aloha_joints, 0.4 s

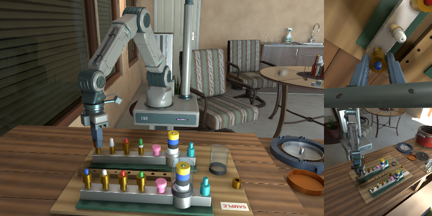R joints 15 37 -4 92 3 51 28, 588 -173 898, 1 0 -100, 75 66 0, 27. Torso joints 476. Base. Camera 1330 114 1308, -94 -7 -34, -8 100 0
[0.265, 0.638, -0.074, 1.605, 0.055, 0.894, 0.486, 0.24, 0.476, 0.000, 0.000, 0.000]

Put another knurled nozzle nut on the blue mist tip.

[0.113, 0.658, -0.293, 1.604, 0.227, 0.908, 1.246, 0.21, 0.476, 0.000, 0.000, -0.001]
